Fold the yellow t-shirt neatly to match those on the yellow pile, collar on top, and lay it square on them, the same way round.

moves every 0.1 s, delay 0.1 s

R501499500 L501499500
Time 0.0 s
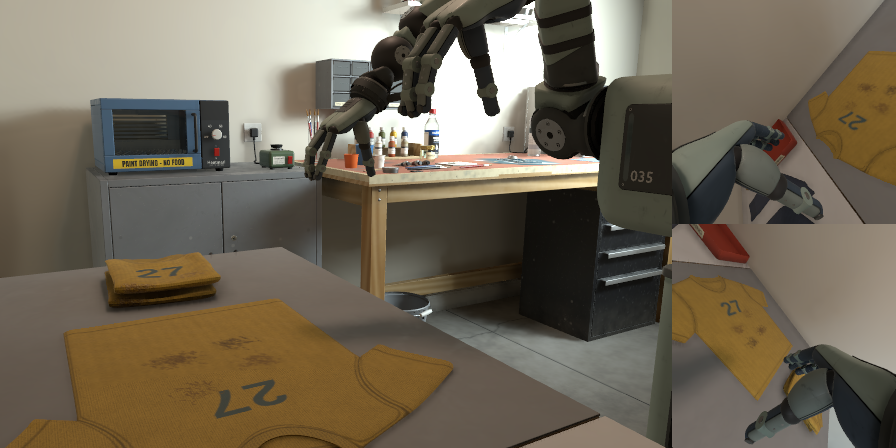C510 R501518470499600500414500449081t513490603i518589604m503590605r489590602e577434472 L526493383499600500586500551080t513510603i518411604m503411605r489410602e619434399

B502496500
L502500500 B507487500
B513476500
B519464500
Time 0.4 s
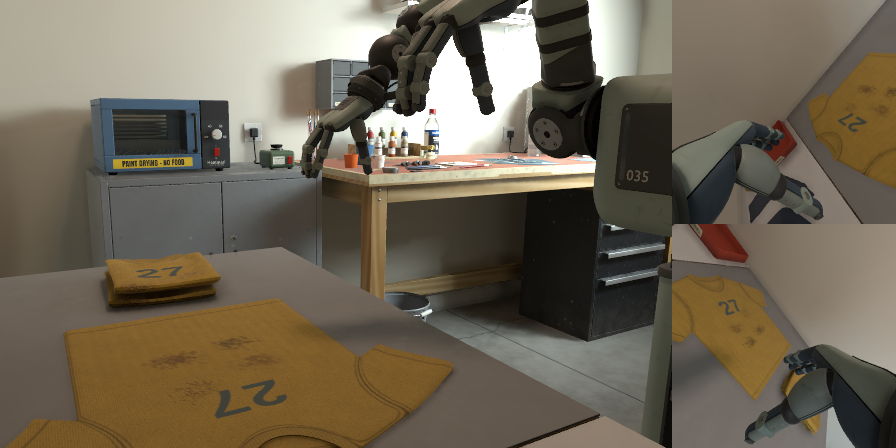C510 R498517471499600501414499449081t513490603i518589604m503590605r489590602e575434473 L524493384499600501586501552080t513510603i518411604m503411605r489410602e617434401

B523455500
B526450500
B527447500
B527448500
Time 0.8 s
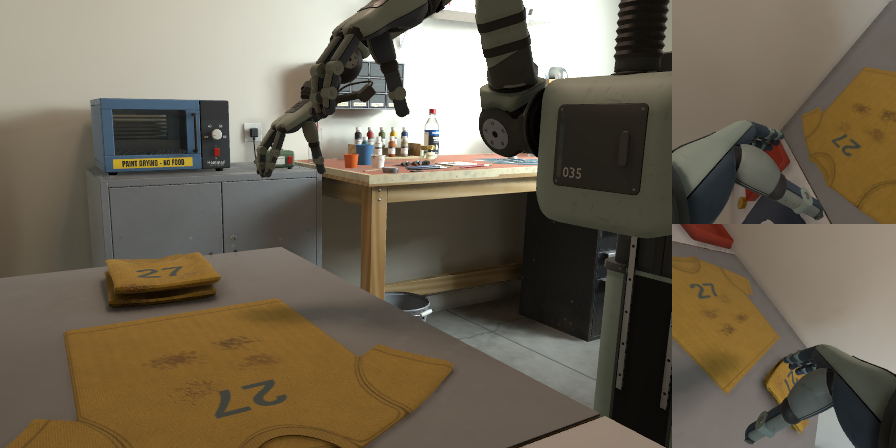C510 R477518484500600500414500449081t513490603i518589604m503590605r489590602e557435484 L503493397500600500586500551080t513510603i518411604m503411605r489410602e599434412

B525452500
B522458500
B516469501
B511480500
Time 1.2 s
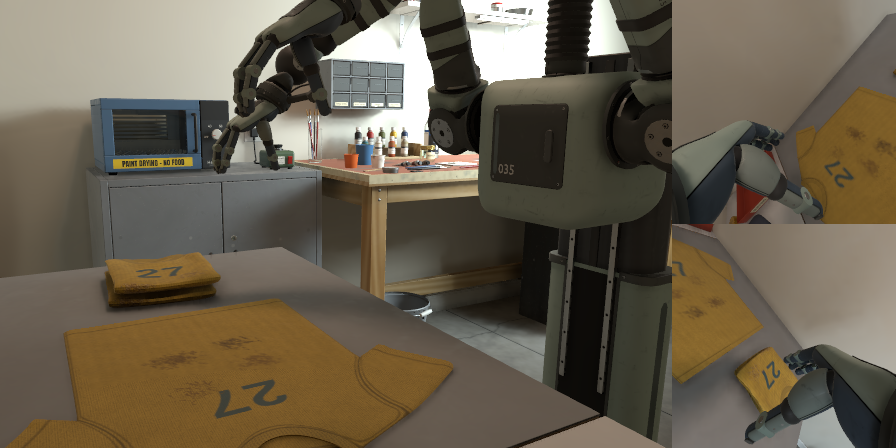C510 R458518497500600500414500449081t513490603i518589604m503590605r489590602e537434497 L483493410500600500586500552080t513510603i518411604m503411605r489410602e579434425

B505491500
hold
hold
hold
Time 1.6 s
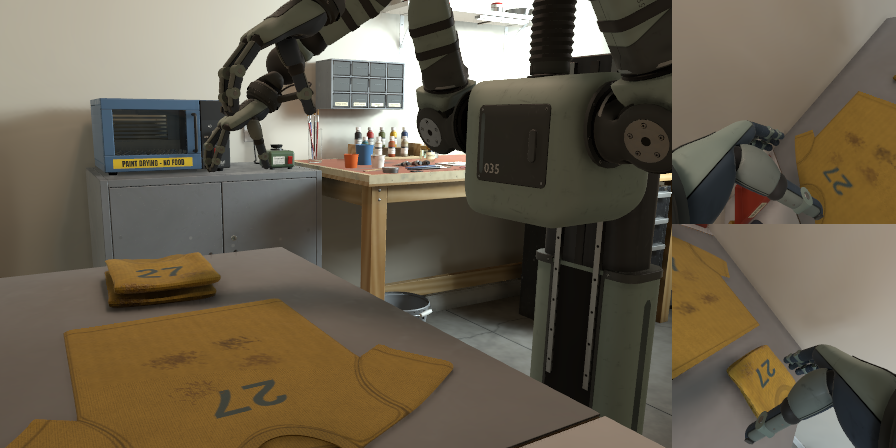C510 R455517498499600500414500449081t513490603i518589604m503590605r489590602e532434500 L481493411499600500586500552080t513510603i518411604m503411605r489410602e574434428

hold
hold
hold
hold
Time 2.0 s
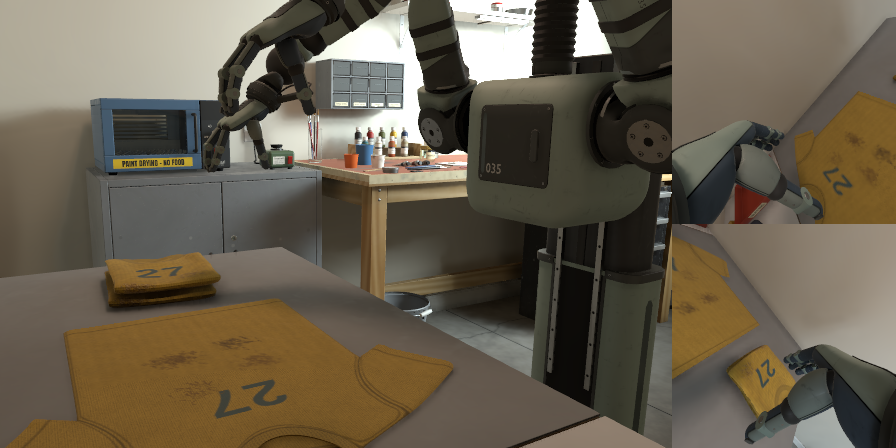C510 R455518498500600500414500449081t513490603i518589604m503590605r489590602e531434500 L480493411500600500586500552080t513510603i518411604m503411605r489410602e574434428

hold
R502504496t500503501i500497501m500497500r500497500 L505507497t500497501i500503501m500503500r500503500
R502509493t500505501i500495501m500495500r500495500 L507515494t500496501i500505501m500505500r500505500
R502512490m500495500r500495500 L508519491t500495501m500505500r500505500
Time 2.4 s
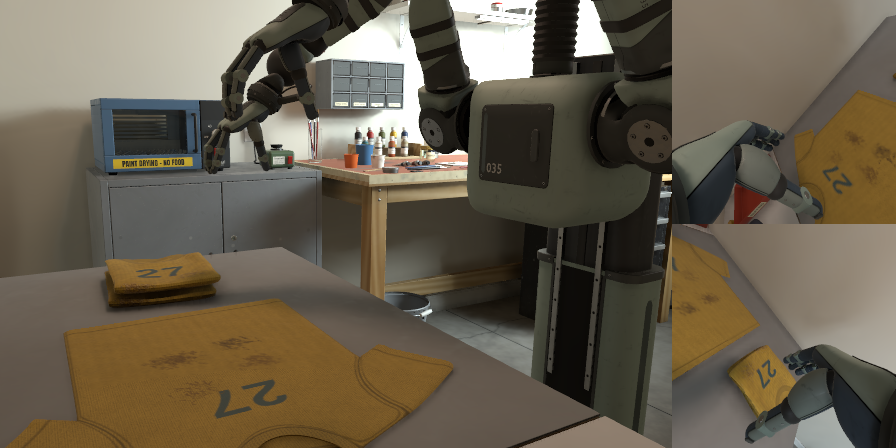C510 R455519497499600500414500449081t513491604i518587605m503588605r490588602e531435500 L482495411500600500586500552080t513509604i518413605m503412605r489412602e574434427

R503513489t500505500i500495500m500495500r500495500 L510521490t500495500i500505500m500505500r500505500
R504515488t500502500i500499500m500499500r500496500e495504495 L512524489t500497501i500501500m500501500r500504500
R504516487500500500500t500509501i500496501m500498500e494503499 L513526488t500487501i500507501m500503500r500503500
R503518486t500502500i500499500r500499500e493505496 L513529487t500498500i500501500
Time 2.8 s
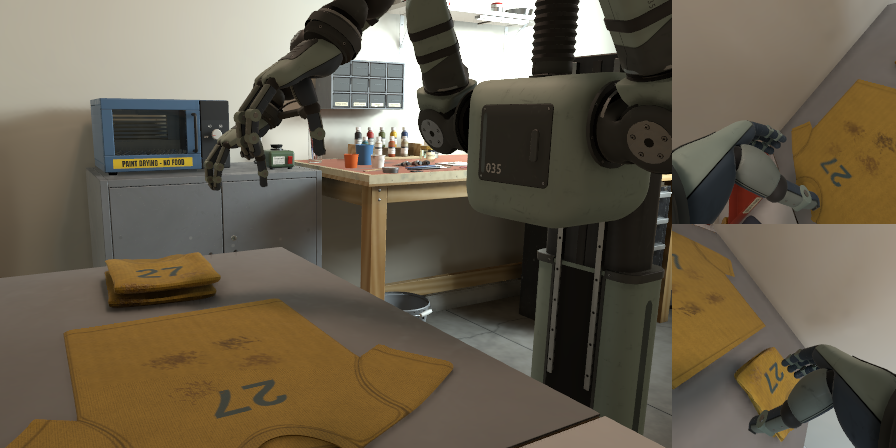C510 R456525493500600500414500449074t513496604i518582605m503583605r490582602e530437497 L485504406500600500586500552074t513504605i518418605m503417605r490417602e575434423

R503520485t500504500i500498500e492506495 L513531487500500499500t500494500i500504500
R503520484t500509500i500495500m500497500e491506497 L514533486t500505499i500498499
R504521484t500498500i500501500m500498500e490505499 L515534485
R504521483500500500500i500502500m500499500e488505501 L515533486i500498500
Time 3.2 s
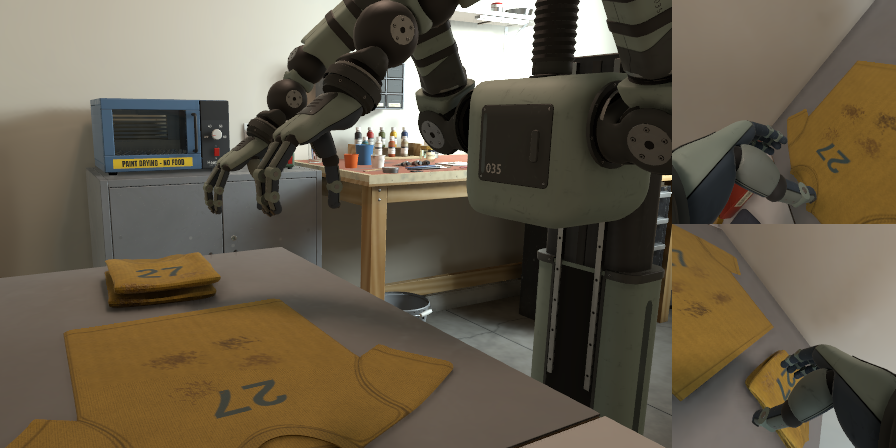C510 R457535485500600500414500449062t513504605i518578606m503581605r490582602e527439495 L491520400501600500586499552067t513499605i518421605m503419605r490419602e574436416

R504521483e486506502 L515534486
R503520484500500500500e487508497 L514534486501500500500
R503521484e487510494 L515534486
R504521484e487511495 L514533486
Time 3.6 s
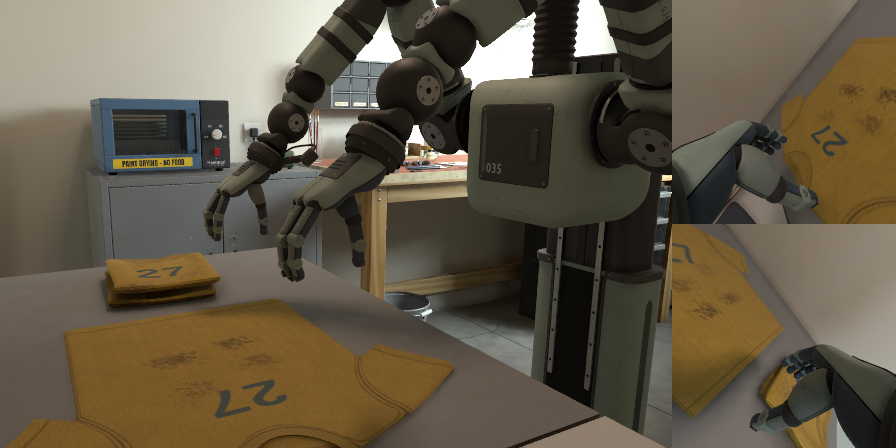C510 R458544478500600500414500449069t513499605i518581606m503580605r490582602e522441495 L496534394500600501586499552070t513502605i518419605m503419605r490419602e572441409

R504520484500500500500e488512493 L514531486
R503518486e489512494 L513529488
R503517487e488511497 L512528489
R502515488500500499500e489511495 L511525490500501499500
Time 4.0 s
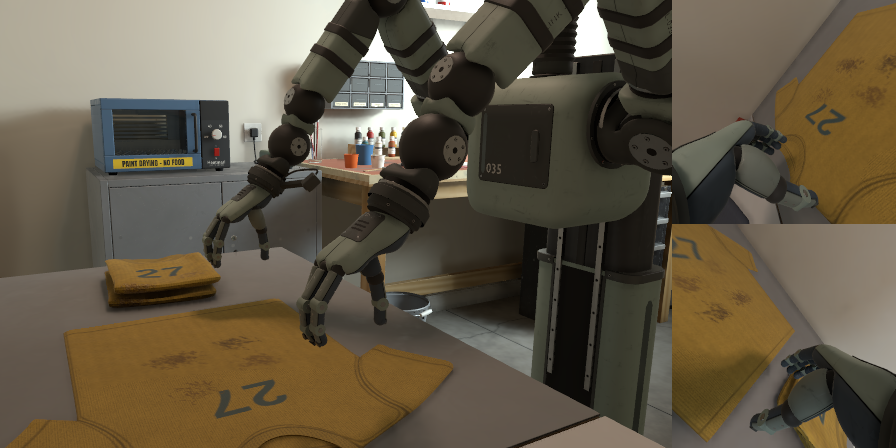C510 R459554470501600500414501449070t513499605i518581606m503580605r490582602e517446493 L503550387501600501586499551070t513502605i518419606m503419605r490419602e569447401

R502514490e493511491 L510522490
R503513491e495511490 L508519492
R502510492e496509492 L507515493
Re498506495 L504508497
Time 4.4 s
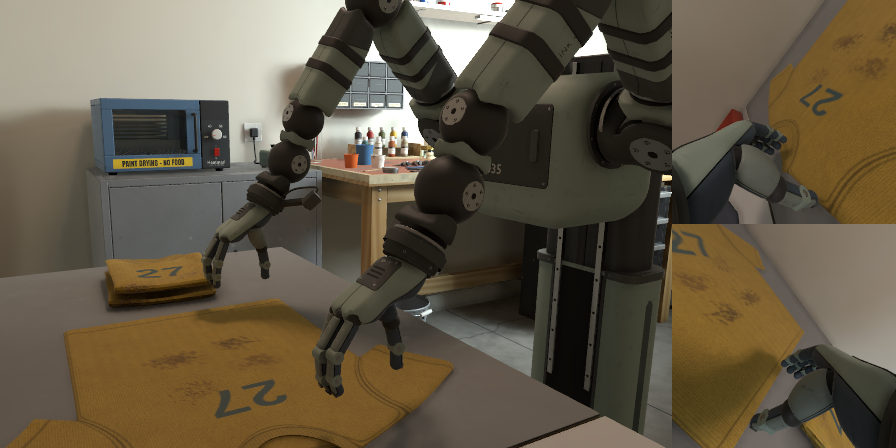C510 R460560465502600500414502449070t513499605i518581606m503580605r490582602e513450490 L506560383502600501586498551070t513502605i518419606m503419605r490419602e567453396

R501501500 L502502500
hold
L501499501
hold
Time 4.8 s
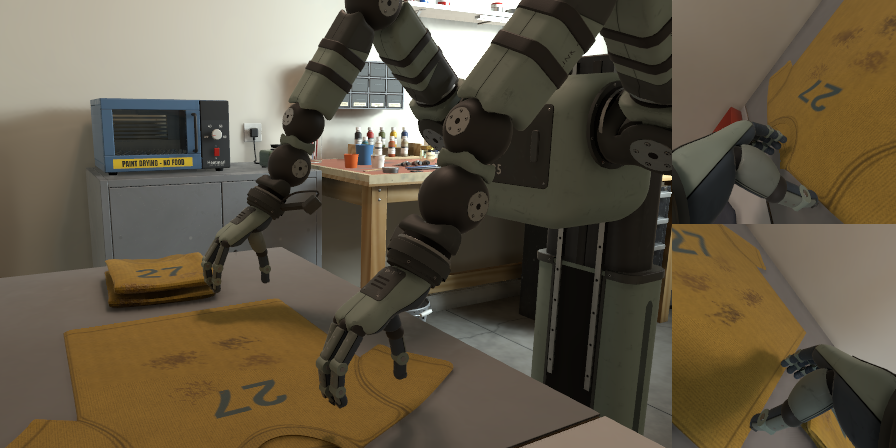C510 R460561465502600500414502449070t513499605i518581606m503580605r490582602e513451489 L507561382502600501586498551070t513502605i518419606m503419605r490419602e567454395

hold
R501499501
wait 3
R501503500e495503502 L500503502
R501508500e491505503 L499507504
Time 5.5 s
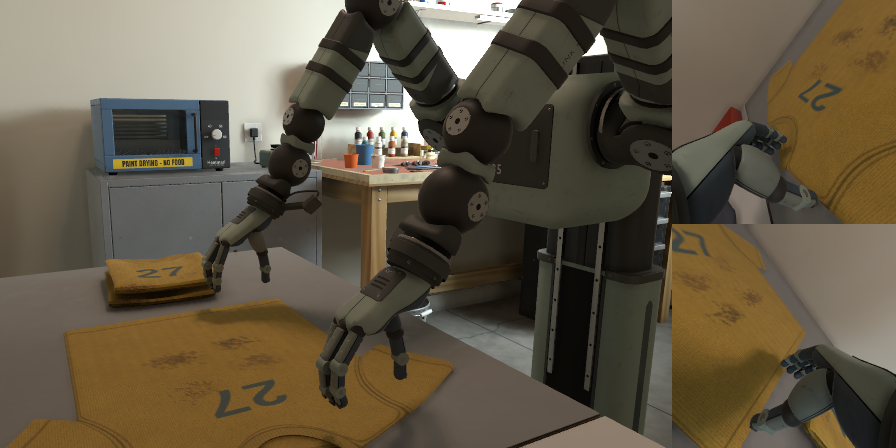C510 R460561465501600500414502449070t513499605i518581606m503580605r490582602e513451489 L507561382502600501586498551070t513502605i518419606m503419605r490419602e567454395

R501511499501500500500e489508502 L497510505
R501512499e490509500 L497511505
R501511499e492509498 L498511505
R501508499e494508497 L499508504
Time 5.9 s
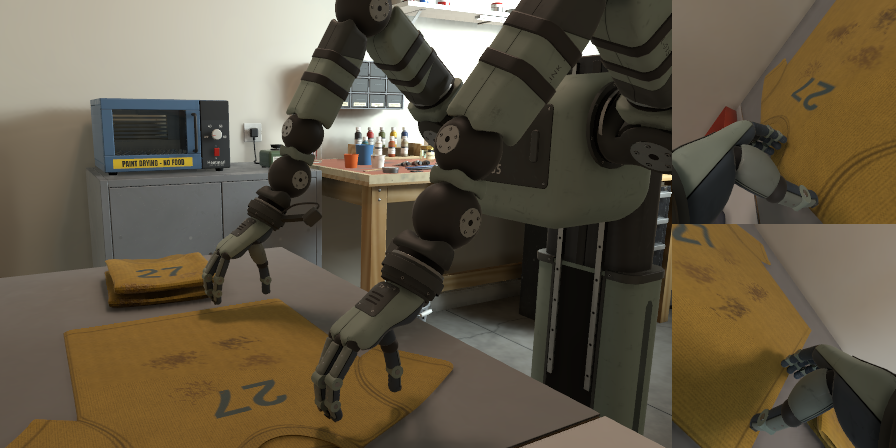C510 R460566464502600502414502449070t513499605i518581606m503580605r490582602e510454490 L506566384502600501586498551070t513502605i518419606m503419605r490419602e564457395

R502505499e496506498 L500504503
hold
R501499501
hold
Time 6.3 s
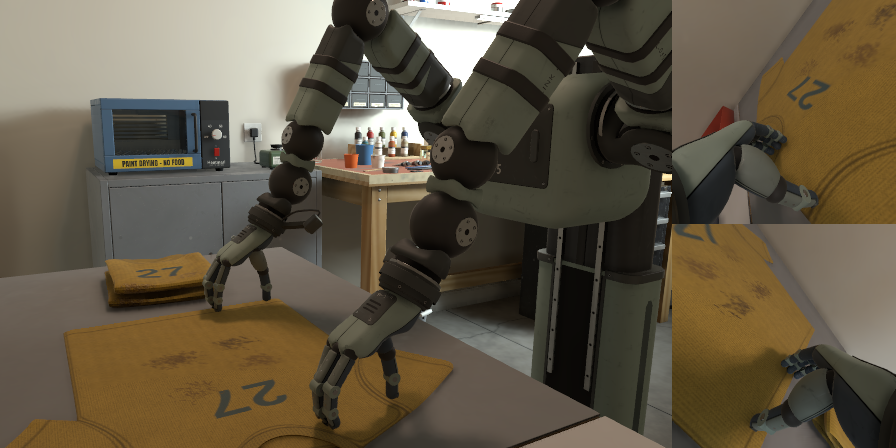C510 R461568464502600501414502449070t513499605i518581606m503580605r490582602e508456489 L505568385502600501586498551070t513502605i518419606m503419605r490419602e562459395

hold
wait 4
R501500501
R501502501 L501501501
R501503501 L501502501
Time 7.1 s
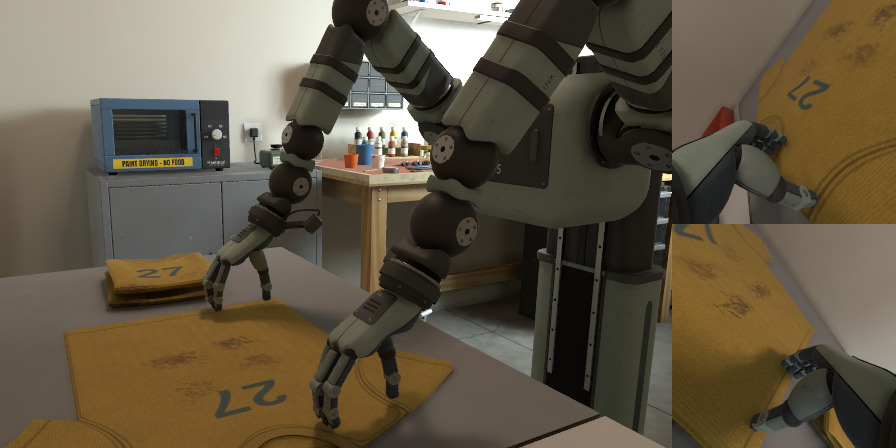C510 R461568464502600501414502449070t513499605i518581606m503580605r490582602e508456489 L505568385502600501586498551070t513502605i518419606m503419605r490419602e562459395

R500503500 L500503501
R500502500 L501503501
R501502501 L501503501
R501502501 L501502500
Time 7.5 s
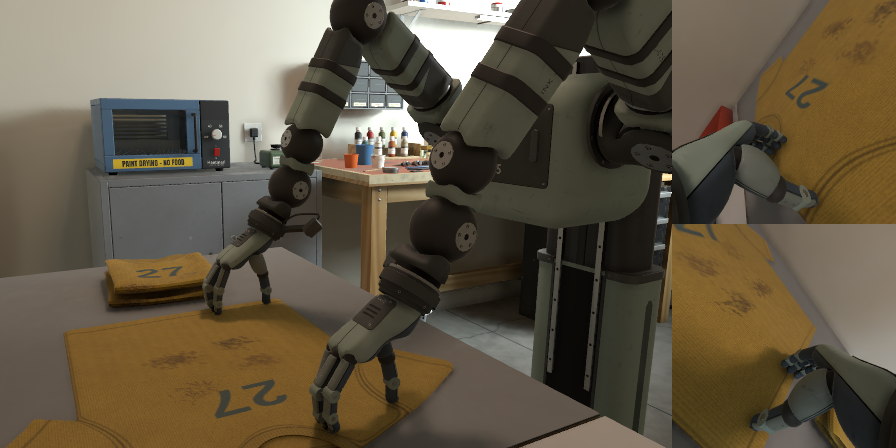C510 R460570464502600501414502449070t513499605i518581606m503580605r490582602e507457489 L505570385502600501586498551070t513502605i518419606m503419605r490419602e561460395

R501503501 L501503501
R501503501
R501504501
Ri500499499
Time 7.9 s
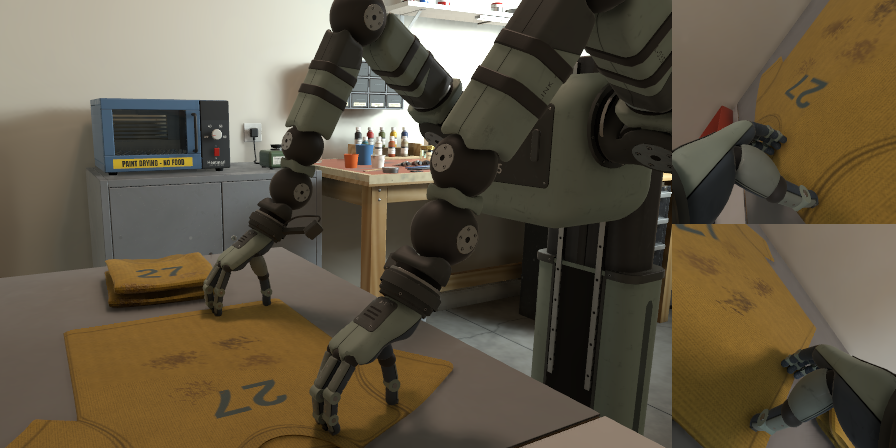C510 R461570464501600501414501449070t513499605i518581606m503581605r490582602e507458488 L505570385501600501586499551070t513502605i518419605m503419605r490419602e561461394

L501503500m500501501
hold
R501503501
hold
Rm500501501
Ri500500501
R501503501500501500500 L501503501500500500500i500500499
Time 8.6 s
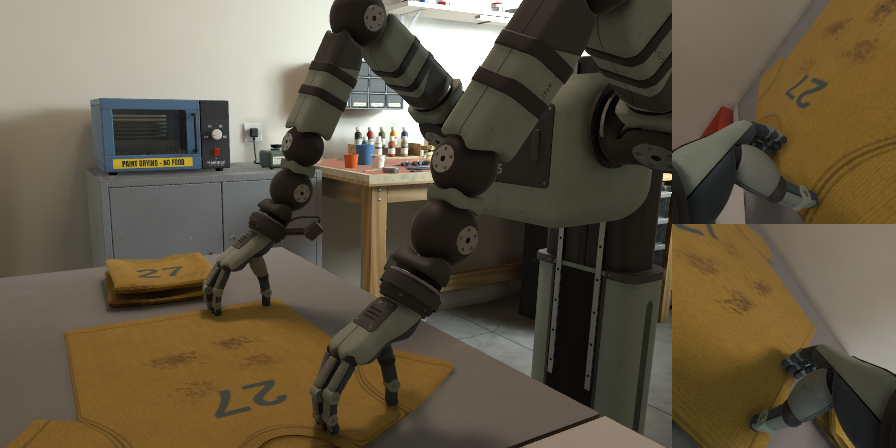C510 R460571464500600501414501449069t513498605i518580605m504580605r490582602e507458488 L505570385500600500586499551070t513502605i518420606m503419605r490419602e561461394

R502503501499501501500 L502503501499500501500
R502503501499500501500m499502501
L501503501500499500500
Li500500501
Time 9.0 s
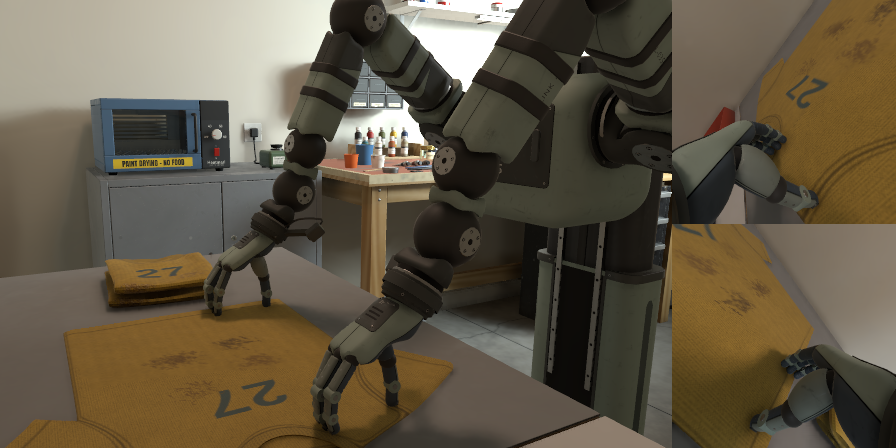C510 R460571464498600499414498449070t512498605i518580606m503580605r490582602e507458488 L505570385499600499586502551070t513502605i518420605m503420605r490419602e561461394

Lt500499500
hold
hold
Rt500503500i500498500m500497500r500497500 Lt501496500i500503500m500503500r500504500
Rt500504500i500496500m500496500r500495500 L502502501t501494500i500504500m500505500r500505500
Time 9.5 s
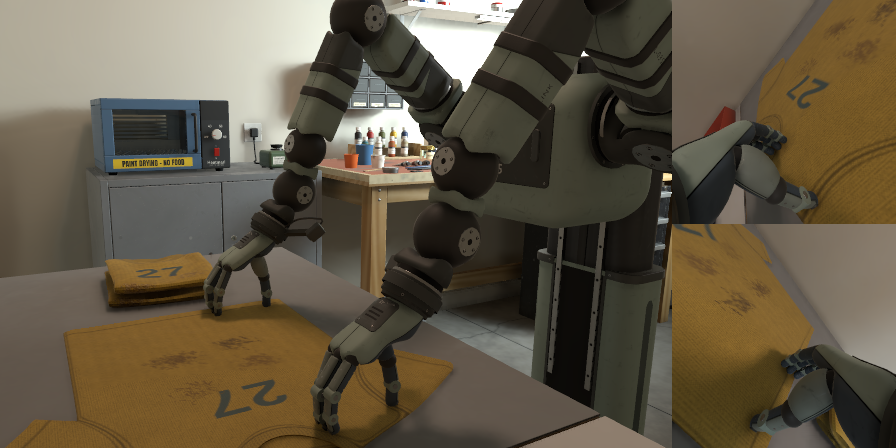C510 R460571464498600499414498449070t512498605i518581606m503581606r490582602e507458488 L505570385498600499586502552070t512503604i518420606m503420605r490419602e560461395

Rt500504500m500495500r500495500 Lr500505500
Rt500505500i500496500m500495500r500495500 L501503500t500494500i500504500m500505500r500505500
Rt500505500i500496500m500495500r500495500 Lt500493500i500504500m500505500r500505500
Rt500505500i500496500m500495500r500495500 Li500504500m500505500r500505500
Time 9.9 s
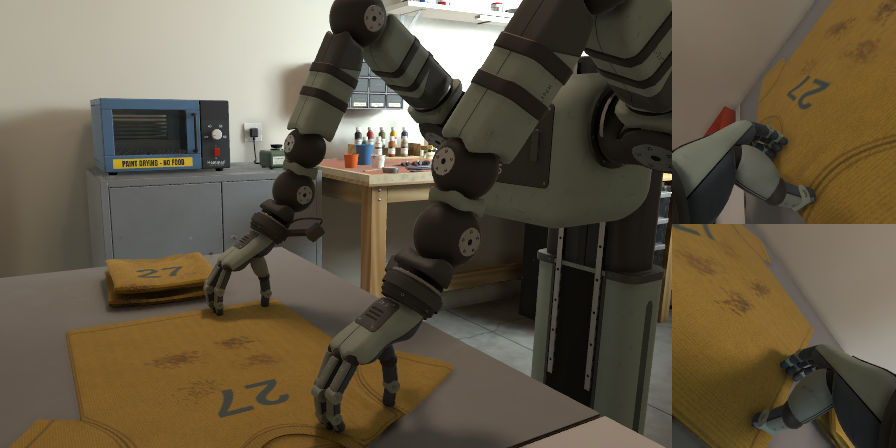C510 R460571464498600499414498449063t512501604i518576606m503577605r490575602e507458488 L505570385498600499586502552062t513498604i518424605m503424605r490426602e560461395

Rt500506500i500496500m500495500r500495500 Lt500493500i500504500m500505500r500505500
R501503501i500496500m500495500r500495500 Lt500493500i500505500m500505500r500505500
Rt500506500i500496500m500495500r500495500 Lm500505500r500505500
Rt501506500i500495500m500495500r500495500 Lt500494500i500505500m500505500r500505500
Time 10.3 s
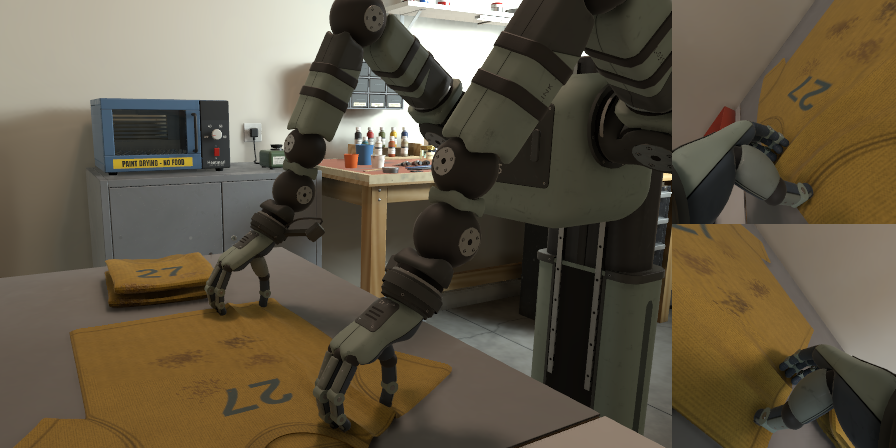C510 R460571464498600499414498449056t512504604i518573605m503572605r490569602e507458488 L505570385499600499586502552052t512494604i518428605m504429605r490432602e560461395

Rt501506500i500495500m500495500r500495500 Lt500494500i500505500m500505500r500505500
Rt500506500i500495500m500495500r500495500 Lt500494500i500505500m500505500r500505500
Rt500506500i500495500m500495500r500495500 Li500505500m500505500r500505500
Rt500506500i500495500m500495500r500495500 Lt500495500i500505500m500505500r500505500
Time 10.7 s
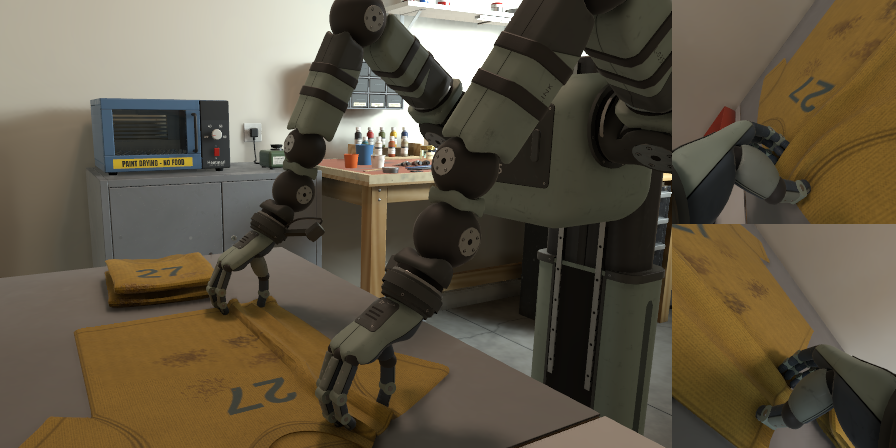C510 R460571464498600499414498449048t512508604i518568605m503568605r490564602e507458488 L505570385499600499586502552045t512490604i518432605m504433605r490437602e560461395

Ri500495500m500496500r500495500 Lt500495500i500505500m500505500r500505500
Rt500505500i500495500m500496500r500495500 L502502501i500505500m500505500r500505500
Rt500505500i500495500m500496500r500495500 Lt500495500i500505500m500504500r500505500
Rt500505500i500495500m500496500r500495500 L501503500t500495500i500505500m500505500r500505500
